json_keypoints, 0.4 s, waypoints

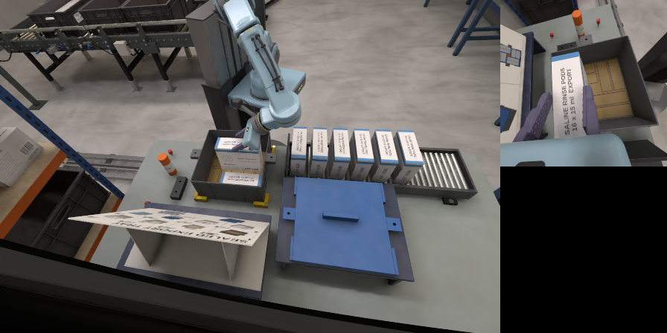R 208 -443 256, -74 -27 -62, -36 93 2, 48. Base. Camera 569 -849 813, -38 46 -80, 85 51 -12
{"arm": {"points": [296.8, -410.1, 330.5, 220.7, -474.3, 255.4, 196.3, -410.9, 256.6]}, "base": [0.0, 0.0, 0.000]}

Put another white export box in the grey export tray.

{"arm": {"points": [292.4, -394.1, 269.6, 216.9, -460.3, 197.6, 195.8, -405.7, 193.5]}}
